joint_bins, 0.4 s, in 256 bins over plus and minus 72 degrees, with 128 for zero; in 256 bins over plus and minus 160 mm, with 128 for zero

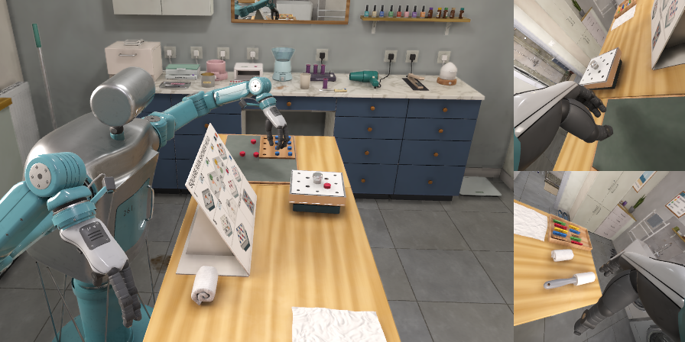R joints 145 84 -82 95 -106 105 -148, 465 -553 1072, 0 0 -100, 87 -50 0, 96, tips 15 -12 123, 21 106 124, 4 106 125. L joints 102 87 -63 97 106 -76 -22, 510 456 946, 1 0 -100, -84 54 -1, 28, tips 15 -26 125, 24 -68 125, 7 -69 126. Torso joints 135. Base. Camera 836 -1047 1588, -23 87 -44, 97 26 1

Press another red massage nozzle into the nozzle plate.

128 128 128 128 128 128 128 255 128 128 128 128 128 128 128 128 128 131 145 117 116 149 117 82 73 128 128 128 128 128 128 128 128 128 128 128 128 128
